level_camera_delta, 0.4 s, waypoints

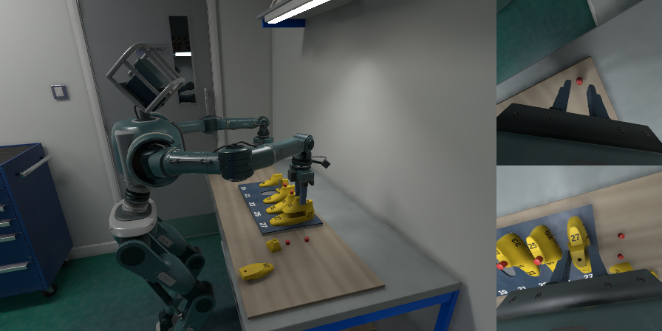R 172 468 888, 0 100 0, 23 0 -97, 32. L 73 525 1523, 0 100 0, 89 0 -45, 31. Base. Camera 579, -1 35 94, 100 4 0

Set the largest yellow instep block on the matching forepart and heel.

R500521499500500500489 L500500500 B500500500
